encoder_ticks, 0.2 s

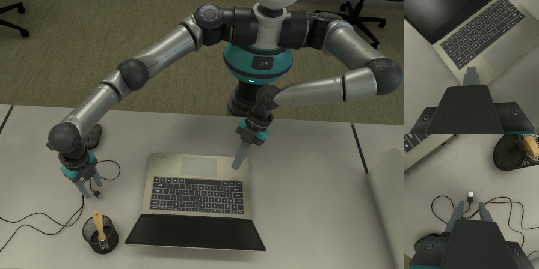R joints 72 51 -46 39 64 -97 -73, 476 -488 39, 6 6 -100, 82 -57 2, 35. L joints 107 17 -113 120 -117 57 -100, 384 -76 57, 42 -29 -86, -57 -82 0, 0. Torso joints 89. Camera 880 -196 880, -59 1 -81, -3 100 4
2870,2626,1523,2490,2775,948,1216,35,3267,2245,767,3416,714,2696,909,0,89

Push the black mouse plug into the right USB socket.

2845,2618,1526,2474,2780,968,1189,35,3267,2245,767,3417,714,2696,910,0,89
